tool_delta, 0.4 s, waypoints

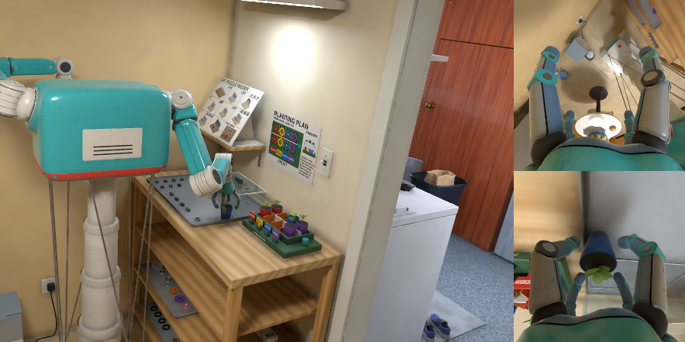R -35 807 1848, 15 98 11, 13 -12 98, 71, tips 0 -43 123, 42 0 123, 0 42 123, -42 0 123. L -745 507 1879, 0 100 0, 85 0 53, 126, tips 0 73 123, 73 0 123, 0 -73 123, -73 0 123. Base. Camera 872, 4 32 95, 99 -12 0

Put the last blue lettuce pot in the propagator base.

R501499503500500500491t500505500i495500500m500495500r505500500 L500500500500500500500 B500500500
